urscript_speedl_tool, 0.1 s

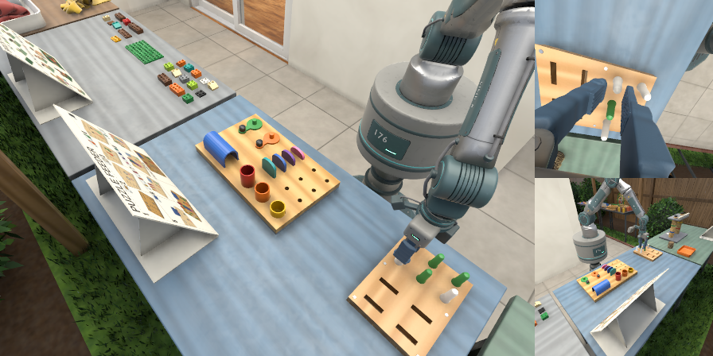R 338 638 315, 5 100 2, 75 -5 66, 28. Base. Camera 729, 1 78 63, 100 -1 0

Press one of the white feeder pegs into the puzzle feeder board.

speedl(in_tool([0.000, -0.010, 0.078, 0.00, 0.00, 0.00]), a=5)
rq_move(176)
set_base([0.000, 0.000, 0.00])
